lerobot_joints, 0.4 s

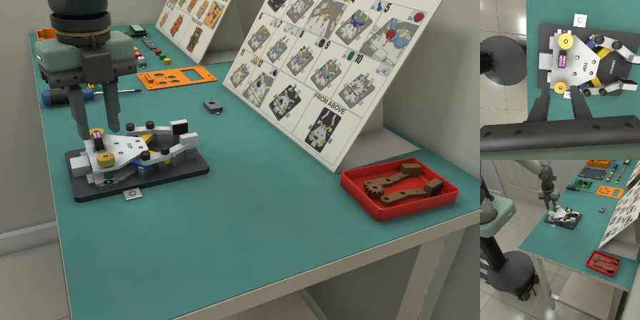R joints -12 19 9 114 -4 47 -78, 461 151 96, 0 0 -100, 98 19 0, 31. Torso joints 490. Camera 410 -401 363, 38 77 -52, 90 -43 3
{"j1.pos": -12.3, "j2.pos": 19.2, "j3.pos": 8.8, "j4.pos": 114.0, "j5.pos": -4.0, "j6.pos": 47.3, "j7.pos": -77.6, "grip.pos": 28, "t1.pos": 489.7}

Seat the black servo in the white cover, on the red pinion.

{"j1.pos": -11.3, "j2.pos": 20.9, "j3.pos": 8.8, "j4.pos": 115.8, "j5.pos": -5.0, "j6.pos": 43.5, "j7.pos": -80.8, "grip.pos": 28, "t1.pos": 489.8}
